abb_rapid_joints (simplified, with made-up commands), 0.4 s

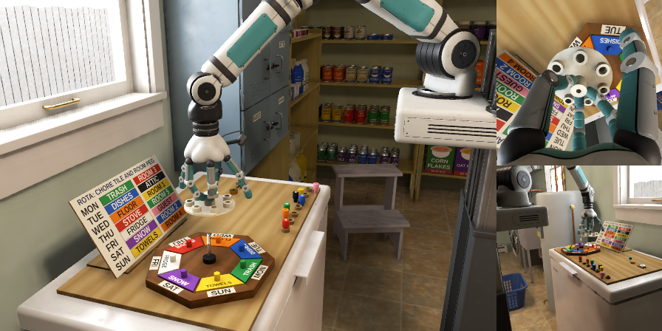R joints -33 50 84 0 46 -54, 575 339 166, 0 0 -100, 5 100 0, 21, tips 0 -20 146, 90 -29 145, 10 14 146, -10 14 146, -89 -29 145. Torso joints 861. Base. Camera 162 1226 568, 31 -89 -32, -94 -33 -1
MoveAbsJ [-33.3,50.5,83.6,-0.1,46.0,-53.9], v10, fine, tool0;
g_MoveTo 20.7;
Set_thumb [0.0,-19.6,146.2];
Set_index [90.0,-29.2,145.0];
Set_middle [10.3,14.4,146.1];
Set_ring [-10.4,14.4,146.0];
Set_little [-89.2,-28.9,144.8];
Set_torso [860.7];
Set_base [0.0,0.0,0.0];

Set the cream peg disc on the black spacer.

MoveAbsJ [-40.3,54.7,77.5,0.0,47.9,-46.5], v300, fine, tool0;
g_MoveTo 6.2;
Set_thumb [0.0,-7.6,140.2];
Set_index [90.5,-29.7,144.7];
Set_middle [5.5,6.0,141.2];
Set_ring [-6.3,5.6,141.1];
Set_little [-89.4,-28.7,144.6];
